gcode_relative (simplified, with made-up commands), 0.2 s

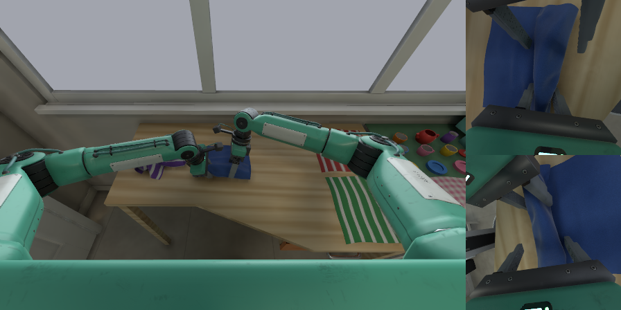R 546 4 781, -29 25 -92, 95 0 -30, 86. L 542 93 763, 17 -26 -95, -99 -2 -17, 37. Base. Head 0 52. Camera 131 1 1395, 61 0 -79, 0 -100 0

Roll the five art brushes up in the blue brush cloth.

T1 G91 G1 X-2.1 Y0.0 Z-4.2 A-0.1 B-5.6 C0.0 S87.8
